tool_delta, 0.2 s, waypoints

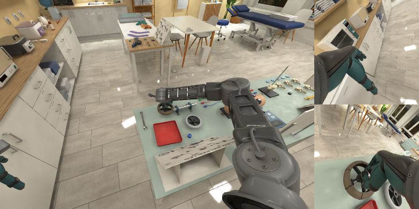R 67 671 611, 0 100 0, 51 0 86, 8, tips 17 30 107, 18 64 108, 6 43 74, -10 40 66. L -409 376 91, 0 100 0, 86 0 -51, 96, tips 15 12 123, 21 -106 124, 4 -106 125, -13 -107 122. Head -60 47. Camera 767, 0 73 68, 100 0 0

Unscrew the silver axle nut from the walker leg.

R499498501500499557499t500500500i500498500m500500500r500500500 L500500500500500500500 E501500
